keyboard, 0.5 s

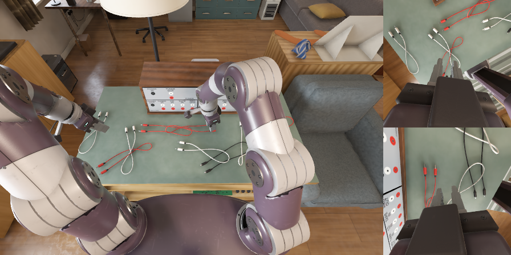R 90 650 446, 16 99 5, 39 -2 -92, 24. L -340 540 368, 23 93 28, 77 0 -64, 24. Base. Head 0 55. Camera 780, 0 83 56, 100 0 0

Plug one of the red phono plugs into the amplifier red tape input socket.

R> d19 f57 w41 i1 e15 l5 L> d2 w3 e1
